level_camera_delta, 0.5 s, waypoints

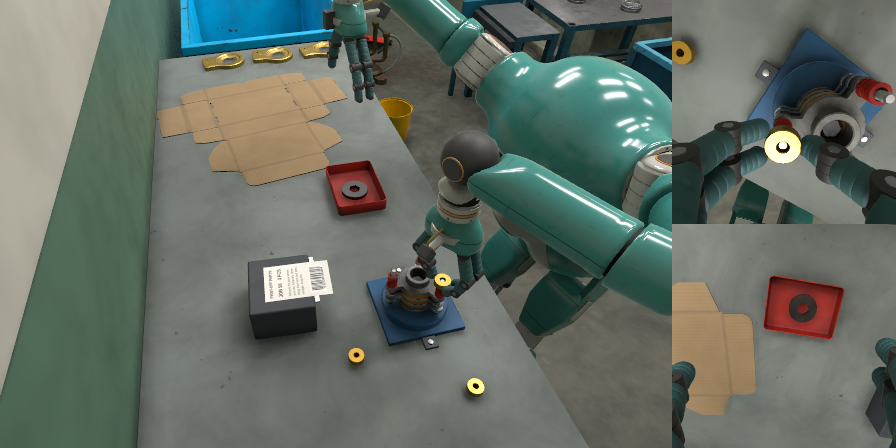R 17 443 874, 0 100 0, 41 0 -91, 126, tips 0 -75 146, 12 74 147, -12 74 147. L 163 594 483, 0 100 -1, -70 0 71, 22, tips 0 20 145, 12 -19 146, -12 -19 146. Base. Camera 715, -1 70 72, 100 1 0

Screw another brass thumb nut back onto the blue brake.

R500500500 L501500500500500500514t500508500i500493500m500494500 B500500500
